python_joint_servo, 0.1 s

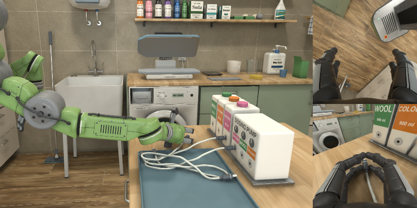R joints 63 0 44 38 85 -56 22, 511 -651 27, 91 -24 -34, -26 -97 0, 0, tips 19 -4 146, 18 8 146, -18 15 146, -18 -11 146. L joints -40 -9 48 78 109 161 118, 385 -57 35, 0 0 -100, -86 51 0, 126, tips 18 74 147, 18 -74 147, -18 -74 147, -18 74 147. Torso joints 748. Base. Camera -430 -879 400, 91 34 -26, 35 -94 1
right.servo_j([1.096, -0.001, 0.772, 0.665, 1.488, -0.975, 0.391])
right.gripper.move(0.000)
right.move_thumb(0.019, -0.004, 0.146)
right.move_index(0.018, 0.008, 0.146)
right.move_middle(-0.018, 0.015, 0.146)
right.move_ring(-0.018, -0.011, 0.146)
left.servo_j([-0.694, -0.153, 0.829, 1.370, 1.902, 2.803, 2.054])
left.gripper.move(0.126)
left.move_thumb(0.018, 0.074, 0.147)
left.move_index(0.018, -0.074, 0.147)
left.move_middle(-0.018, -0.074, 0.147)
left.move_ring(-0.018, 0.074, 0.147)
torso.move(0.748)
base.move(0.000, 0.000, 0.000)

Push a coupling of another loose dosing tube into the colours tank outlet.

right.servo_j([1.094, -0.007, 0.776, 0.667, 1.482, -0.972, 0.394])
right.move_thumb(0.019, 0.001, 0.144)
right.move_index(0.018, 0.002, 0.144)
right.move_middle(-0.018, 0.009, 0.144)
right.move_ring(-0.018, -0.006, 0.144)
